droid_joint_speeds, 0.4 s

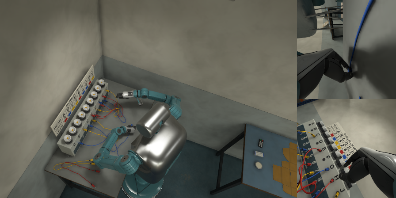R joints 22 49 -24 121 54 -27 -18, 518 -168 247, 65 29 -70, 40 66 63, 13, tips 15 27 124, 16 66 126, 6 44 74. L joints 47 15 -86 86 95 -35 -127, 322 -133 13, 37 -67 -64, 87 49 0, 4, tips 15 -33 124, 16 -58 126, 7 -44 74. Torso joints 349. Base. Camera -124 552 1726, 25 -50 -83, -77 -62 14

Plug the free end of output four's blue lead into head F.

[0.00, 0.00, 0.00, 0.00, 0.00, 0.00, 0.00, 0.87, 0.000, 0.000, 0.000, 0.000, 0.000, 0.000, 0.000, 0.000, 0.000, 0.01, 0.01, 0.00, 0.02, -0.01, 0.00, 0.03, 1.00, 0.007, -0.060, -0.028, 0.012, 0.057, -0.032, 0.000, 0.000, -0.007, 0.000, 0.000, 0.000, 0.000]
